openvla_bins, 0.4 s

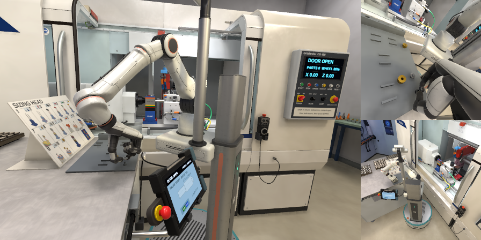R -230 173 737, -2 97 22, 60 -17 78, 7, tips 24 44 154, 25 83 157, 9 62 95, -14 59 85, -30 58 77. Base. Camera 1273, 4 -98 -20

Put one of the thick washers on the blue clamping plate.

129 117 126 128 128 128 8 128 128 128 128 128 128 128 128 128 128 128 128 128 128 128 128 128 128
